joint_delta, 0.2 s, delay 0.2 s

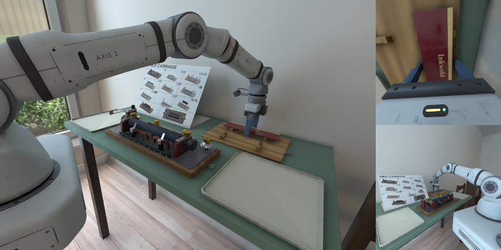R joints 1 68 44 0 68 -109, 803 -10 24, 0 0 -100, 95 31 0, 84. Torso joints 467. Base. Camera 179 -402 307, 55 75 -37, 81 -58 4

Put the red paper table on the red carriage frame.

R500501499500501500448
